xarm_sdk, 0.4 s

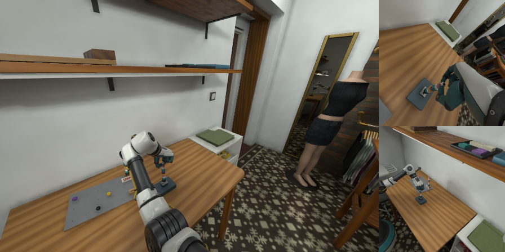R 642 -196 164, 0 1 -100, 42 -91 -1, 3, tips 18 34 106, 19 58 108, 6 45 63, -10 42 56, -22 42 51. Base. Camera 106 -46 628, 80 -44 -40, -47 -88 3
arm.set_servo_cartesian([642.0, -195.8, 164.0, -179.7, -0.3, 25.1])
arm.set_gripper_position(27)
arm.move_thumb(17.7, 33.8, 105.9)
arm.move_index(18.7, 58.3, 108.3)
arm.move_middle(6.5, 45.3, 62.8)
arm.move_ring(-10.4, 42.2, 56.1)
arm.move_little(-21.8, 41.5, 51.3)
base.move(0.0, 0.0, 0.0)

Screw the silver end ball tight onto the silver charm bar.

arm.set_servo_cartesian([641.7, -194.8, 165.3, -180.0, 0.2, -5.2])
arm.set_gripper_position(0)
arm.move_thumb(18.4, 37.1, 104.4)
arm.move_index(19.5, 52.6, 105.7)
arm.move_middle(6.5, 45.3, 62.7)
arm.move_ring(-10.6, 42.4, 55.8)
arm.move_little(-21.4, 41.5, 51.2)
base.move(0.0, 0.2, 0.0)
